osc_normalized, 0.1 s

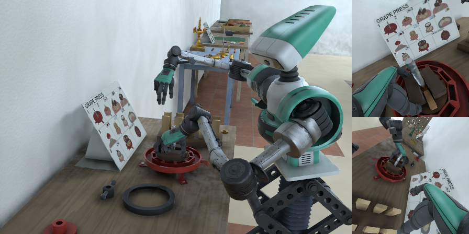R 464 -402 211, 0 0 -100, 45 89 0, 96, tips 15 -9 124, 24 102 126, 6 103 125, -10 40 66, -22 39 59. L 456 -76 84, -5 -23 -97, -97 24 0, 75, tips 15 -3 125, 24 -93 126, 7 -94 125, -10 -42 56, -22 -42 51. Base. Camera 565 1303 697, -8 -94 -32, -100 7 4

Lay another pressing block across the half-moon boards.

[-0.003, -0.088, -0.032, 0.006, 0.013, -0.104, -1.00, 0.000, 0.000, 0.000, 0.000, 0.000, 0.000, 0.000, 0.000, 0.000, 0.000, 0.000, 0.000, 0.000, 0.000, 0.000, 0.000, 0.000, 0.000, 0.000, 0.000, 0.000, -0.52, 0.000, 0.038, 0.000, -0.001, -0.025, 0.000, -0.001, -0.019, 0.000, 0.001, 0.007, 0.002, 0.000, 0.000, 0.000, 0.000, 0.000, 0.000]
